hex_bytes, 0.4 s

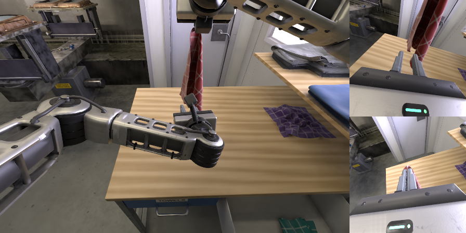R 65 87 448, 5 50 86, 100 0 -6, 2. L 43 317 380, -11 26 96, 99 0 12, 24. Base. Head 0 43. Camera 1360, 0 68 73, 100 0 0

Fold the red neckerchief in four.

800800800800800800FEE82D88188F8E47FE7C7C77800800800800800
